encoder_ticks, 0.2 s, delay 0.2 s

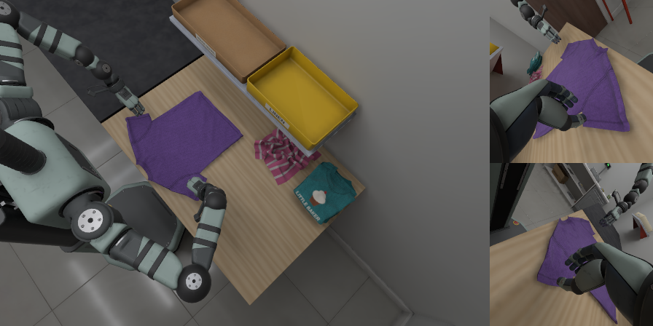R joints 88 78 79 120 55 -24 -139, 338 -243 897, -1 3 -100, -7 100 3, 25, tips 12 21 104, 18 58 105, 3 58 105, -10 59 102. L joints 132 55 16 127 12 -14 -110, 361 190 905, 0 -3 -100, -17 98 -3, 25, tips 13 -21 105, 18 -58 105, 4 -58 105, -10 -59 102. Torso joints 758. Base. Camera 269 -510 1963, 26 20 -95, 74 -67 6
3047,2933,2951,3410,2671,1778,470,25,12,21,104,18,58,105,3,58,105,-10,59,102,3551,2673,2235,3490,2179,1894,797,25,13,-21,105,18,-58,105,4,-58,105,-10,-59,102,758,0,0,2048

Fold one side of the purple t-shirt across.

3088,2886,2969,3398,2707,1744,495,30,12,18,104,18,61,105,3,60,105,-10,61,102,3506,2554,2355,3412,2155,1902,978,29,13,-18,105,18,-60,105,3,-60,105,-10,-60,102,758,0,0,2048
